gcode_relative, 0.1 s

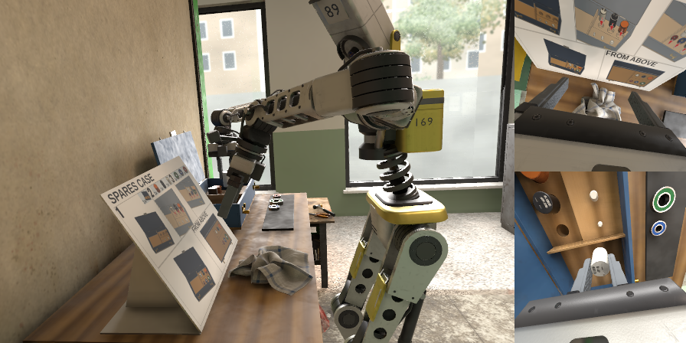R 508 -221 143, 0 0 -100, -100 5 0, 29. L 431 275 180, 42 -2 -91, -5 -100 0, 110. Base. Camera 310 1045 403, 7 -98 -19, -100 -5 -6

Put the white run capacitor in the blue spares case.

T1 G91 G1 X18.1 Y-13.2 Z-1.7 A0.0 B0.0 C0.0 S18.8
